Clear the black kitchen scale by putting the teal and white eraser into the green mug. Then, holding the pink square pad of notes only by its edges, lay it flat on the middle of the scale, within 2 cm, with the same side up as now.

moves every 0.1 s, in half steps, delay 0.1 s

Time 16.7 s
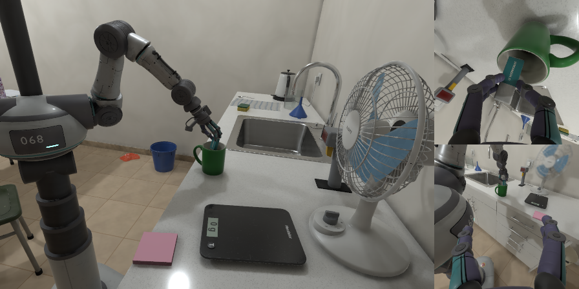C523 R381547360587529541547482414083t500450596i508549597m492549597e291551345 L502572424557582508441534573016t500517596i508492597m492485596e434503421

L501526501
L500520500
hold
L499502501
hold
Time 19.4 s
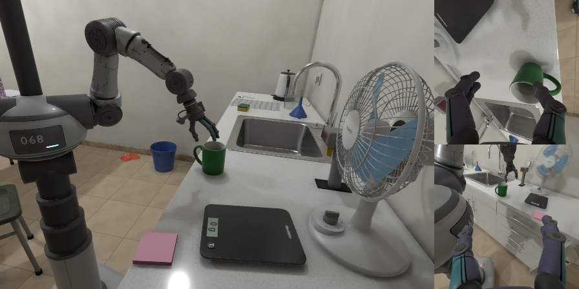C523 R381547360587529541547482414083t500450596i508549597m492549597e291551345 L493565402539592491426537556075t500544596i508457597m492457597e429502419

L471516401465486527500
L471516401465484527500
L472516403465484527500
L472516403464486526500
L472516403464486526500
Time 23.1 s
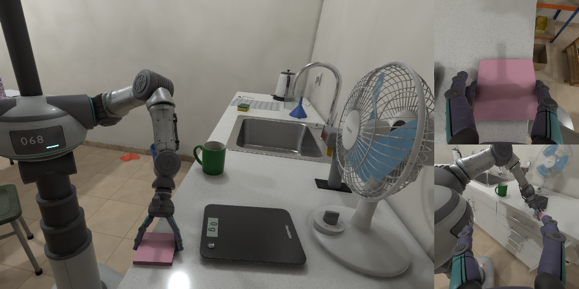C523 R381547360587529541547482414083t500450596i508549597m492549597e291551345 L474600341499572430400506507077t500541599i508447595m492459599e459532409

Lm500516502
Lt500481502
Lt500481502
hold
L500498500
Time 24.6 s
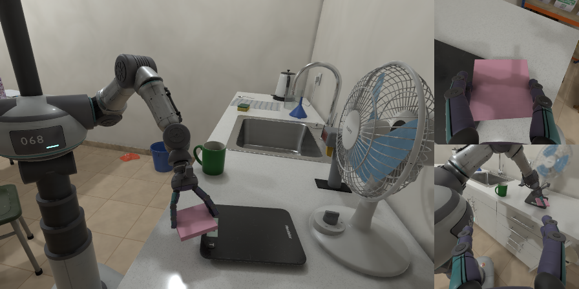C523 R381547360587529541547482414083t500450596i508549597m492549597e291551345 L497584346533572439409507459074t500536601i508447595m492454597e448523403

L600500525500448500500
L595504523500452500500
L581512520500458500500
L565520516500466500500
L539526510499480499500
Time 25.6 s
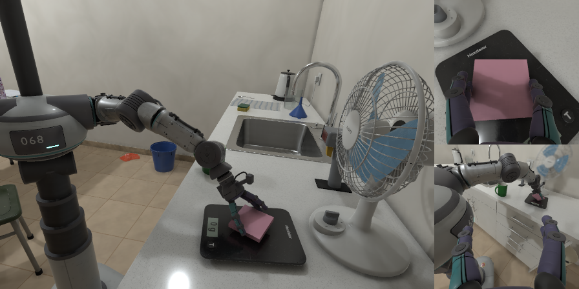C523 R381547360587529541547482414083t500450596i508549597m492549597e291551345 L524591352556572459436507424074t500536601i508447595m492454597e452544394

hold
hold
L500510500
L500522500
L500522500
L500516503499500501500
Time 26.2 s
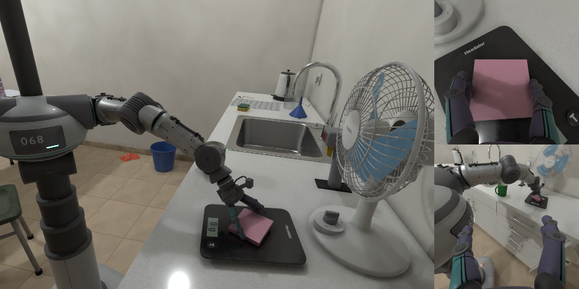C523 R381547360587529541547482414083t500450596i508549597m492549597e291551345 L524594352556572459436507424074t500536601i508447595m492454597e453546394

L500508503
hold
L500504500
hold
hold
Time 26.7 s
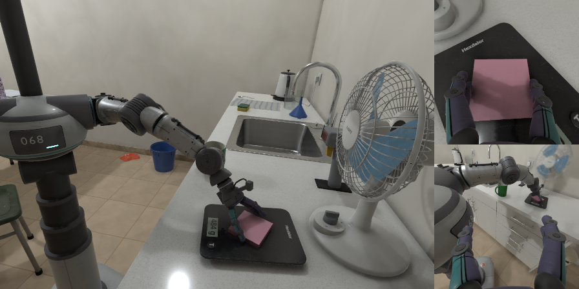C523 R381547360587529541547482414083t500450596i508549597m492549597e291551345 L524595352556572458436506424074t500535601i508447595m492453597e453546394

Lt500502500m500498500
Lt500511497m500492497
Lt500512496m500490496
Lt500511496m500490495
Lt500507497m500495497
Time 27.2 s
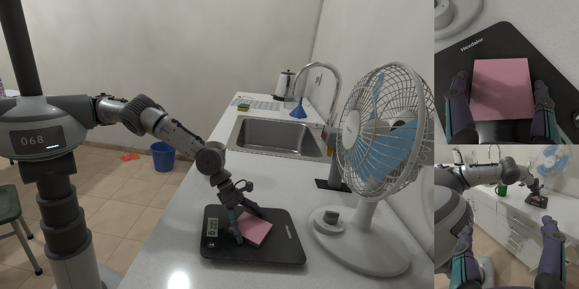C523 R381547360587529541547482414083t500450596i508549597m492549597e291551345 L524595352556572458435506424083t500546598i508447595m492444594e453547394

Lt500507497m500499499
Lt500506497m500501501
Lt500506497m500501501
hold
Lt500503498
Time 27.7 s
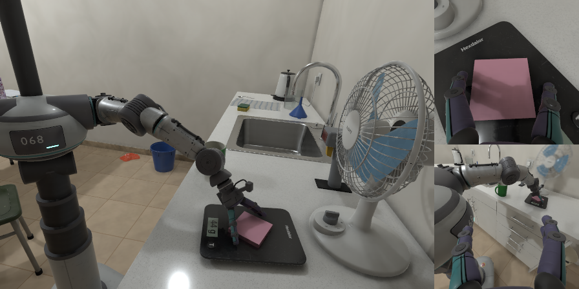C523 R381547360587529541547482414083t500450596i508549597m492549597e291551345 L524595352556572459435506424083t500555594i508447595m492443593e453547394

hold
hold
L499482501
L497460503
L493442507
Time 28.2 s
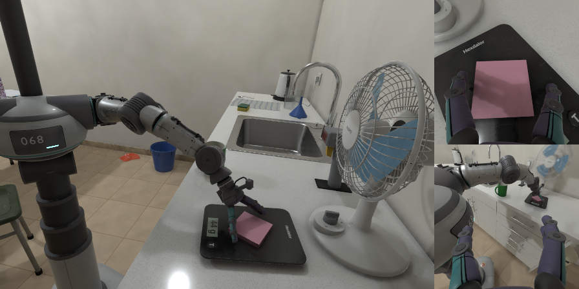C523 R381547360587529541547482414083t500450596i508549597m492549597e291551345 L524591353556572459436506424083t500556593i508447595m492443593e453544394

L487430509
L477420516
L469412523
L465410524e453432505
L464414526
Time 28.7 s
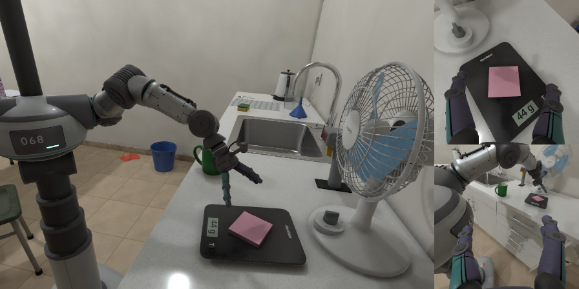C523 R381547360587529541547482414083t500450596i508549597m492549597e291551345 L518569357556572458436506424083t500557593i508447595m492443593e444526396

L467424523
L472436520
L480450516
L484462512
L491478505
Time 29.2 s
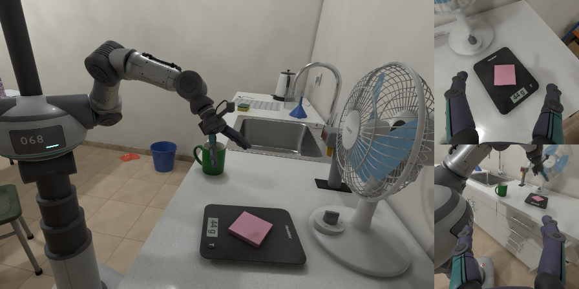C523 R381547360587529541547482414083t500450596i508549597m492549597e291551345 L511553363556572458436506424083t500557593i508447595m492443593e435516399

L497492503
hold
hold
hold
hold
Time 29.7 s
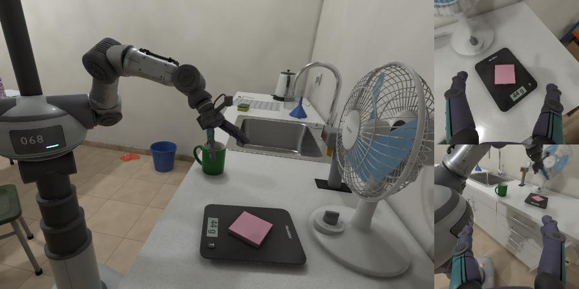C523 R381547360587529541547482414083t500450596i508549597m492549597e291551345 L510552363556572459436506424083t500557593i508447595m492443593e434515399

hold
L500500500
hold
hold
hold
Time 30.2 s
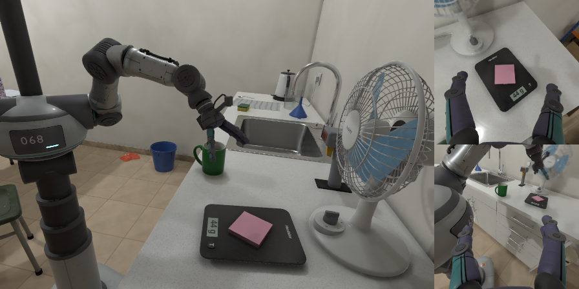C523 R381547360587529541547482414083t500450596i508549597m492549597e291551345 L510553363556572459436506424083t500557593i508447595m492443593e434515399

done
